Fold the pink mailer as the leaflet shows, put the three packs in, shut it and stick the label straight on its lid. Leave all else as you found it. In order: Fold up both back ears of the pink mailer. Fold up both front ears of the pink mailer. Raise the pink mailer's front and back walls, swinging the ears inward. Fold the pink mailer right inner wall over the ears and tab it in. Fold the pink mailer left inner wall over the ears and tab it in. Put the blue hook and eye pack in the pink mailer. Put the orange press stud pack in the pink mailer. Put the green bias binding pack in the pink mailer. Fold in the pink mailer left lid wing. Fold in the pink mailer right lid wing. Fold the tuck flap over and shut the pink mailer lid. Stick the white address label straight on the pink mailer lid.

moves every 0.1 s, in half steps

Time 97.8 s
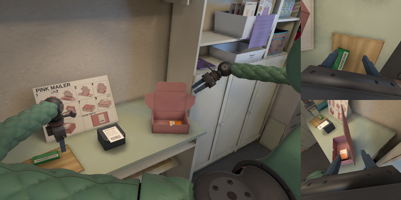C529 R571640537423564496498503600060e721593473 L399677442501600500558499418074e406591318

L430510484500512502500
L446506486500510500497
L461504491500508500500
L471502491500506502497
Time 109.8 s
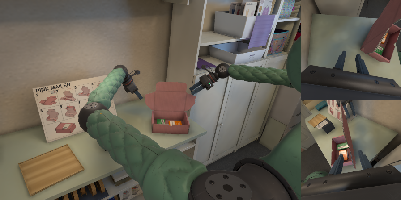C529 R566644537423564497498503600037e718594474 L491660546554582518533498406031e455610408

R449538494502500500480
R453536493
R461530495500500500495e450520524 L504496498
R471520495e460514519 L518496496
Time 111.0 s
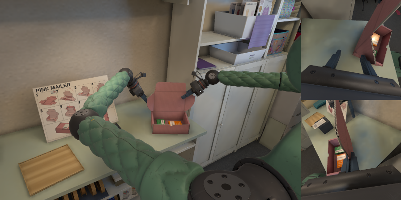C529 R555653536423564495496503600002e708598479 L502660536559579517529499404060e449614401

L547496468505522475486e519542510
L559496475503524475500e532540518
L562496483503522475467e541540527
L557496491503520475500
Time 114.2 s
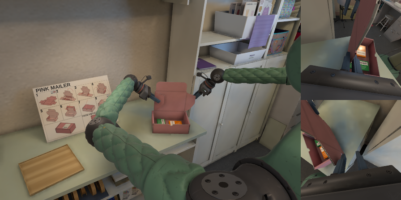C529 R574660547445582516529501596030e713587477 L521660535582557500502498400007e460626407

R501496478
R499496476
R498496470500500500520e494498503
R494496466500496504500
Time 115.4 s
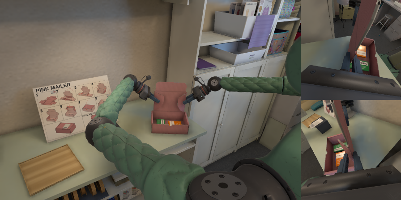C529 R556660534420560499501502600016e712601477 L520661535582557500501498400007e460626408

R477498507499492512500
R486498504
hold
R498496498502500500497
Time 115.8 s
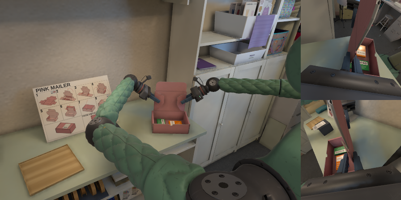C529 R554660535418557497498502600013e710606478 L521660535582557500502498400007e460626408

R498496498500500500496 L502496498
R498498498500500500500
R500498498500500500503
hold
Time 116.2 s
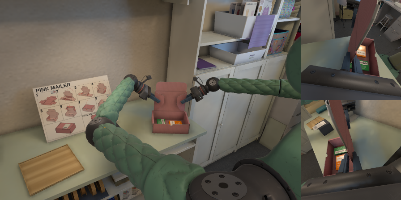C529 R554660535418557496498503600012e710606478 L521660535582557500502498400007e460626408

R498496496 L500496498500498500513
L498496500
L496496500500496500531
R500496498 L487498493500494504500
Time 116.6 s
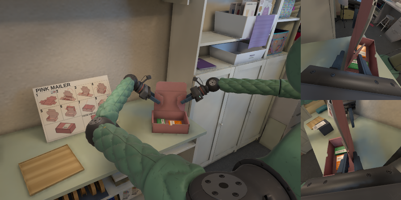C529 R554660535418557497498503600015e710606478 L520660535582558502504497400040e460626408

L476498485501490510528
L462496488500484516500e479476490
L449490496499480522500e479462494
L441464495497480527500
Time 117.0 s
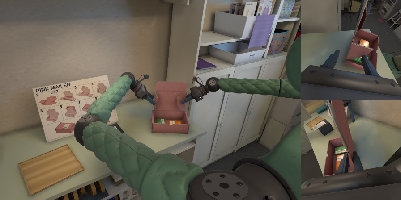C529 R554660535418557497498503600015e710606478 L511659534572569510516498401068e452621402

L445438492497484527487
L463416508497494529500
L491414525496502533473e547414559
L508412537494508533500e573408572
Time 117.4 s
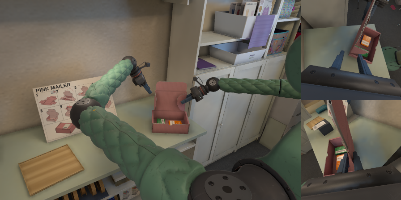C529 R554660535418557497498503600015e710606478 L505642538554584511520500402041e450604405

L513414539496510533489e586416576
Re485514506 L518426534496510533500e593426572
L523442527496508533500
L539468520496510535500
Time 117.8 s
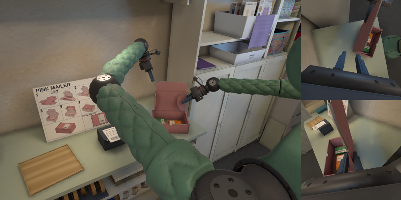C529 R554660535418557497498503600015e710606478 L510628546532595504513500401030e465586416

L554492512496510535500
L561508507496510533500
R498496496500500500492 L563512505496510533500
R496496498500500500492 L570512498495508529500e592488542
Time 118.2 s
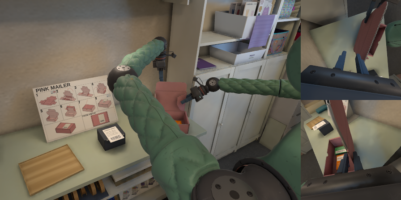C529 R554660535418557497498503600015e710606478 L524631548508600499505498400030e480579425

R494496501500500500492 L572506494496506521500e583494537
L561502489499504512500e562504527
L552500482500502504505e543510521
L529494472e515510508
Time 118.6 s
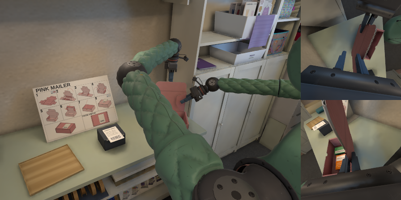C529 R553660536418557496498503600007e709606478 L537632545500600498503498400032e488576428

L508494467500500500520e498508498
L500500464
L501510462500500498506
R500494502500502500500 L501532460
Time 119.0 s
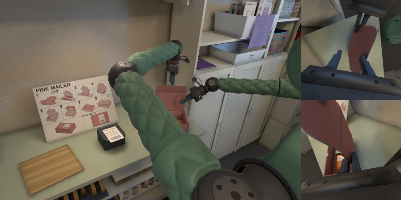C529 R553661535418557496497502600008e709606478 L537633538500600498503498400055e481575425

R500494502 L501552460500500500491
L502560470e494538501
L502552482e505532505
L501532490500498498500e511526509
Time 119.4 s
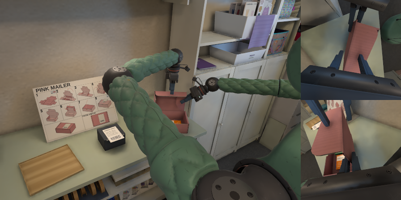C529 R553660536418557497497502600007e709606478 L537643533500600498503498400046e476580423

Le513522509
hold
hold
hold
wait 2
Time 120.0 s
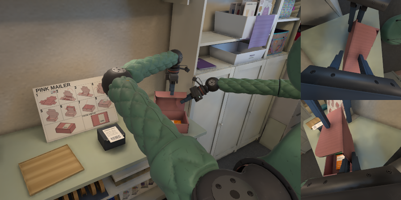C529 R553660536418557497497502600007e709606478 L537644533500600498504498400046e475581422

R500494502506504501512
R504494504514506500532
R514494496509508495500
R521498487501510490539e502472502
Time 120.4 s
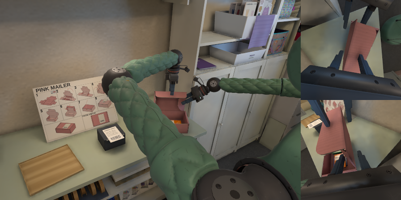C529 R555660536419559504502496600050e711604477 L537644533500600497504497400046e475581422

R533498490498516482500
R548500494497522476513
R551506486495518472500
R543514471494508468496e493464505 Le517516510
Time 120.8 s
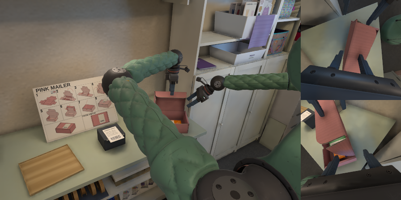C529 R565662533432573512514497599074e715592476 L537644533500600497504497400046e475581422

R526524461494498464500e470472516
R507530455494490462500e452482524
R498534452494484462500e439488529
R497532456494484466500e441488527
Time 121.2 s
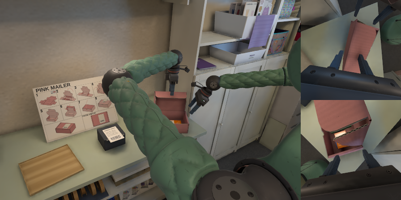C529 R568669524454589504505499600070e709585479 L537644533500600497504497400046e475581423

R492536463497488472500
R489542471497492478500
R488538483
R487526493500498496500
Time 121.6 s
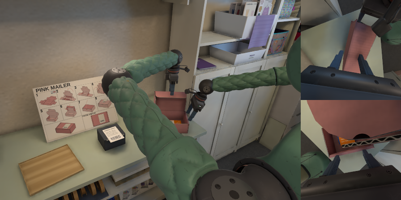C529 R565678520465594500500500600070e700585483 L537644533500600497504497400046e475581423

R494512497
hold
hold
L497504490514502500494
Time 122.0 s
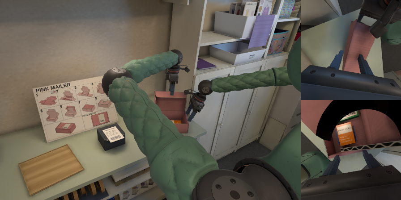C529 R565678520465594499500500600070e698585483 L538644533500600499503499400046e475581423

L496508482526502501500
L493510479530502500500
L493510479530502500492
L495512478530500500500
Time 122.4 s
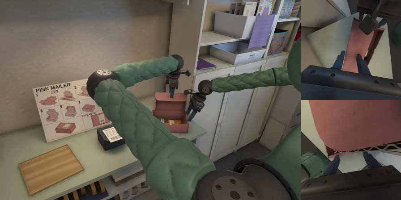C529 R565678520465594500500500600070e698585483 L537646528500598521502521402037e464581415

L497514476530500500500e463512474
L497516474530500500500e462512472
L497516474530500500500e464514472
L500526468526500499500
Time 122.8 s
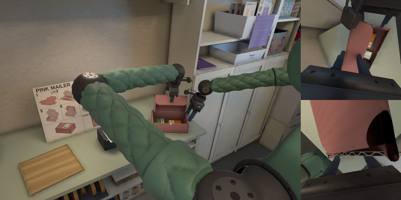C529 R565678520465594499500500600070e698586483 L537649523499591542502542409037e453581407

L499536460522500499500
L499550454526500501500
L499560454530500500500
L499564460526500499500
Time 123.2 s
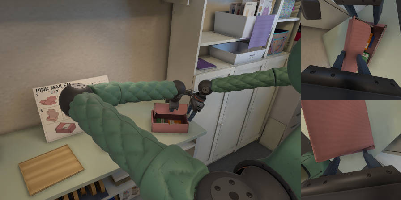C529 R565678520465594500500500600070e698586483 L537659513499581559502559419037e445588400

L499558474522500499504
L500550480524500501500
L498540486524500501500
L499532488516500500497
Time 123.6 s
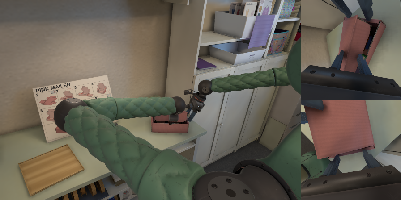C529 R565678520465594499500500600070e699586483 L537669509499570571502571430041e441599395

L498528486506500499510e500528496
L500520486492500499500
L498510486478500501527
L498506484472500499500
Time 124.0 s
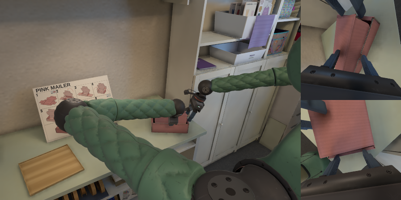C529 R565678520465594499500500600070e699585483 L537673506499576564502564424066e441600395

L500506482470500500500
L500508482470500500500
L500514482468500500500
Re489510505 L498518486466500498500e525490527
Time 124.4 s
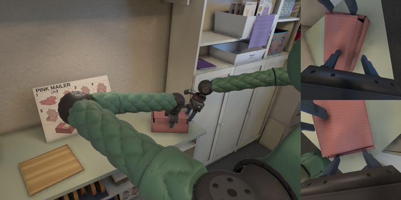C529 R565678520465594500500500600070e698585483 L537676503499589545502545411066e443594399

L499520488466500498500e527494527
L501522492470500500500
L501524492474500499500
L500514496484500500500
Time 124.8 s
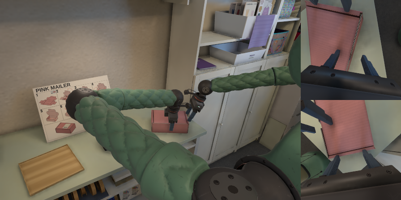C529 R565678520465594499500500600070e698585484 L537681502500597525502525403066e448593403

L500502498
hold
hold
R500478498500500498500
R504454502497500494489 L498500498
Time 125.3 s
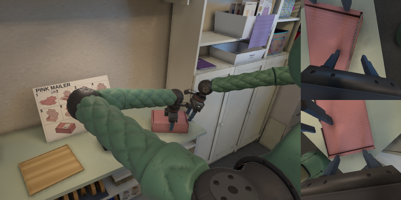C529 R565677520466594499500501600070e698584484 L537680502500597524502524403066e449593404

R513440509494498483500 L498496498
R524442515489496471479e457466513 L498492498
R528444519486496467500e444464517 L498488498
R528452517486496467494e445466515 L496482496
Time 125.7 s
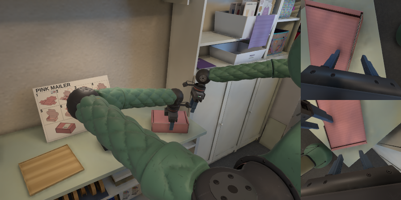C529 R570665523483598491498509600049e693576485 L537680502500597524502524403066e449593404

R526462513489496471500 L483468496
R519470510491498477500 L465458494502500500496
R511482505494500487500 L445458480512496503500
L429464462523492505492
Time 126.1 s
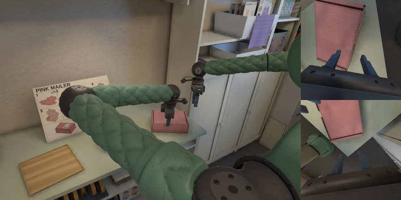C529 R574660526499599484499516599043e687571486 L530672500499596528503528404062e443589398

R500496496 L430480452531490508500e442496434
L433492447535488510495e446506434
L441500447535488508500e450518435
L442502449533488508495
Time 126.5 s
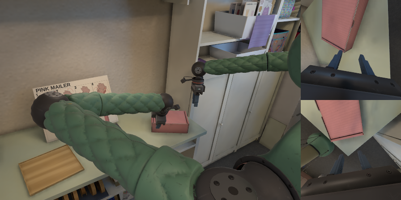C529 R574659526500599484499516599043e687571486 L515670489489586550509551415051e429588382

L439500447535488508500
L437498445535488510495
L439498445535488510500
L439496445535488508495e467542425
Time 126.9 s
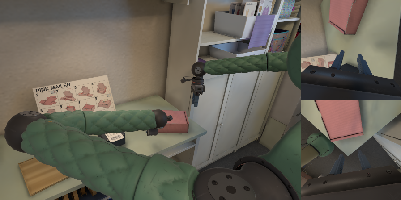C529 R574659526500599484499516599043e687571486 L502670478479568570511573432041e419596364

L437498443535486508500e469542423
L439498443535486510494e473544425
L439498443535488510500e477546422
L439496445535488510495e481544424
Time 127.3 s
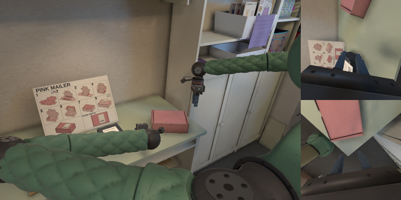C529 R574659526500599484499516599043e687571486 L488670466467546582512588455030e413605345

L439496443537488510500e485542425
L441496445535488510497e488532433
L446504456529488509500e494532450
L452510471525490505500e498528466
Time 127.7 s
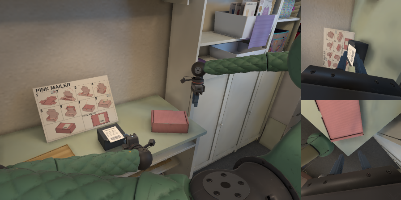C529 R574659526500599484499516599043e687571486 L475670454457522588508598480022e410612329

L469516494514496502500
L483516508
L495510509
hold
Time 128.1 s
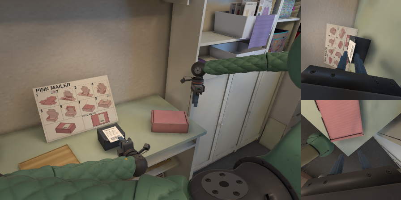C529 R573660526500599484499516599043e687571486 L470674454456516588508599486022e410615327

hold
hold
hold
hold
R504498500 L502498500
